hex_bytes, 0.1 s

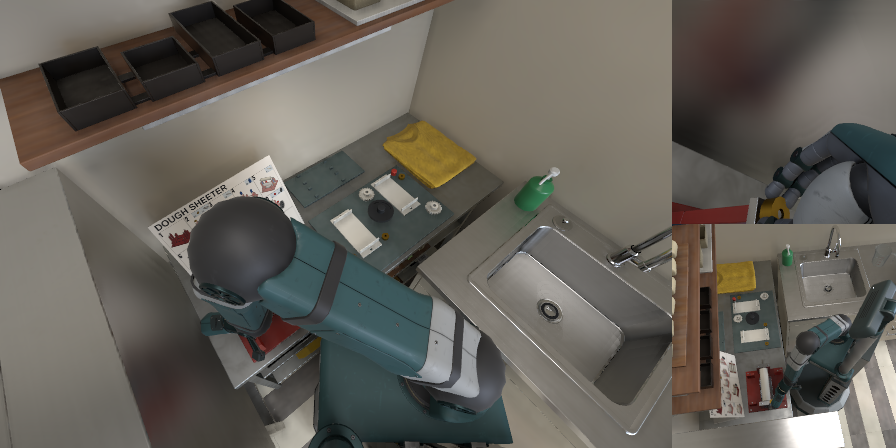R -286 792 190, -5 94 34, -99 -1 -14, 17, tips 16 31 123, 24 61 125, 6 65 125. Base. Camera 971, 0 85 53, 100 0 0

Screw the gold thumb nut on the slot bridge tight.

7F98087F882588189EFB48017EA80C800800800800800800800800800
